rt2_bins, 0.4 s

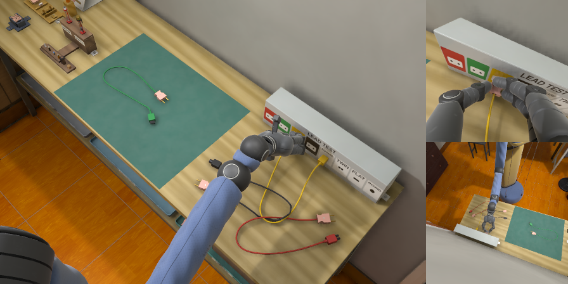R 729 -759 71, 57 -51 -64, -49 -84 24, 11, tips 0 -23 177, 15 1 170, -15 21 177. Base. Camera -94 -513 1261, 56 0 -83, 0 -100 0

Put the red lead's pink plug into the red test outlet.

0 94 133 145 128 127 108 209 128 125 127 128 144 134 128 129 129 128 128 128
